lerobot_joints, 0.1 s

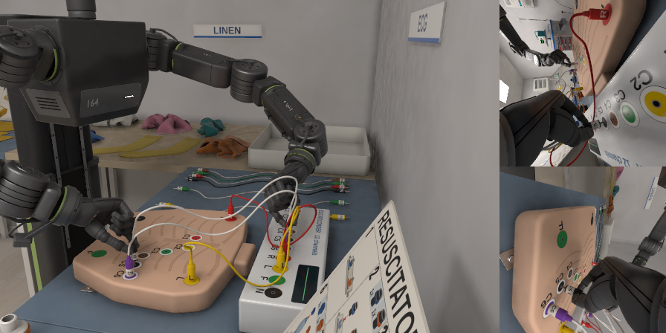R joints 48 89 -87 123 145 -14 -155, 399 -259 78, 75 16 -64, -25 97 -5, 1, tips 14 30 105, 13 50 105, 6 37 56, -9 35 50, -18 34 45. L joints 78 11 -104 49 -21 47 28, 619 -71 97, 52 -55 -65, 71 70 -3, 1, tips 14 -30 104, 13 -49 106, 6 -37 55, -8 -35 49, -18 -34 45. Torso joints 729. Base. Camera 883 -740 431, -44 85 -30, 89 46 0
{"right_j1.pos": 47.7, "right_j2.pos": 89.2, "right_j3.pos": -86.7, "right_j4.pos": 123.4, "right_j5.pos": 145.3, "right_j6.pos": -14.0, "right_j7.pos": -154.7, "right_grip.pos": 1, "right_thumb_x.pos": 13.8, "right_thumb_y.pos": 29.7, "right_thumb_z.pos": 104.5, "right_index_x.pos": 13.2, "right_index_y.pos": 49.8, "right_index_z.pos": 104.9, "right_middle_x.pos": 5.6, "right_middle_y.pos": 36.9, "right_middle_z.pos": 55.7, "right_ring_x.pos": -8.6, "right_ring_y.pos": 35.3, "right_ring_z.pos": 49.6, "right_little_x.pos": -18.1, "right_little_y.pos": 34.1, "right_little_z.pos": 44.8, "left_j1.pos": 78.1, "left_j2.pos": 10.7, "left_j3.pos": -104.4, "left_j4.pos": 48.6, "left_j5.pos": -20.5, "left_j6.pos": 47.2, "left_j7.pos": 27.7, "left_grip.pos": 1, "left_thumb_x.pos": 13.7, "left_thumb_y.pos": -29.5, "left_thumb_z.pos": 104.2, "left_index_x.pos": 13.1, "left_index_y.pos": -49.4, "left_index_z.pos": 105.5, "left_middle_x.pos": 5.8, "left_middle_y.pos": -36.8, "left_middle_z.pos": 55.2, "left_ring_x.pos": -8.5, "left_ring_y.pos": -35.3, "left_ring_z.pos": 49.2, "left_little_x.pos": -17.9, "left_little_y.pos": -34.0, "left_little_z.pos": 44.8, "t1.pos": 729.4, "forward.pos": 0.0, "left.pos": 0.0, "turn_left.pos": 0.0}

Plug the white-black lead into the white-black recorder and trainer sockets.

{"right_j1.pos": 47.1, "right_j2.pos": 88.4, "right_j3.pos": -86.8, "right_j4.pos": 122.2, "right_j5.pos": 147.4, "right_j6.pos": -14.0, "right_j7.pos": -157.3, "right_grip.pos": 0, "right_thumb_x.pos": 15.8, "right_thumb_y.pos": 46.2, "right_thumb_z.pos": 98.6, "right_index_x.pos": 15.7, "right_index_y.pos": 33.9, "right_index_z.pos": 98.9, "right_middle_x.pos": 5.5, "right_middle_y.pos": 36.9, "right_middle_z.pos": 54.1, "right_ring_x.pos": -8.7, "right_ring_y.pos": 35.3, "right_ring_z.pos": 48.5, "right_little_x.pos": -18.3, "right_little_y.pos": 35.1, "right_little_z.pos": 43.1, "left_j1.pos": 77.1, "left_j2.pos": 9.7, "left_j3.pos": -104.2, "left_j4.pos": 46.4, "left_j5.pos": -20.5, "left_j6.pos": 48.1, "left_j7.pos": 26.8, "left_grip.pos": 0, "left_thumb_x.pos": 15.7, "left_thumb_y.pos": -45.0, "left_thumb_z.pos": 98.3, "left_index_x.pos": 15.7, "left_index_y.pos": -32.8, "left_index_z.pos": 98.7, "left_middle_x.pos": 5.8, "left_middle_y.pos": -37.8, "left_middle_z.pos": 53.6, "left_ring_x.pos": -8.5, "left_ring_y.pos": -35.7, "left_ring_z.pos": 48.3, "left_little_x.pos": -17.9, "left_little_y.pos": -35.0, "left_little_z.pos": 43.8, "t1.pos": 729.2, "forward.pos": 0.0, "left.pos": 0.1, "turn_left.pos": 0.0}
